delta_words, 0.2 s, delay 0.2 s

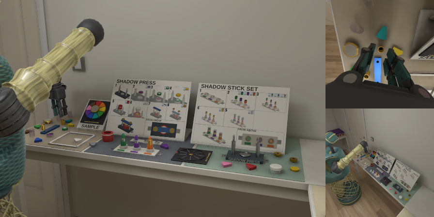R -576 509 1782, 5 99 10, 83 2 -56, 33. Base. Camera 584, 0 27 96, 100 1 0

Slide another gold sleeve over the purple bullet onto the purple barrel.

R right 3 down 9 away 2 B500500500
